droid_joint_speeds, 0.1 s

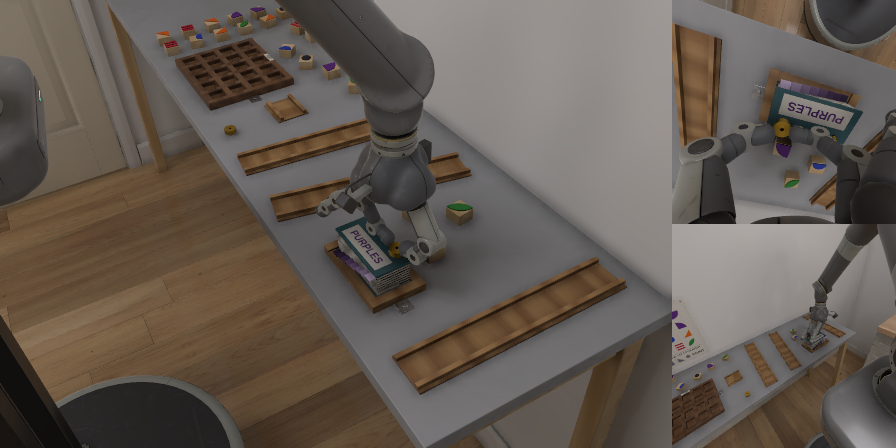R joints 36 49 18 98 -34 42 -126, 587 -215 72, 0 0 -100, -35 94 0, 16, tips 0 -23 158, 30 126 155, 0 16 161, -30 127 155. Torso joints 885. Camera 297 -844 723, 23 72 -66, 93 -36 -7

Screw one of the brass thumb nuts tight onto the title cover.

[-0.31, -0.04, -0.42, -0.04, 0.56, -0.06, 1.64, 0.99, 0.000, 0.000, 0.000, 0.000, 0.000, 0.000, 0.000, 0.000, 0.000, 0.000, 0.000, 0.000, 0.000]
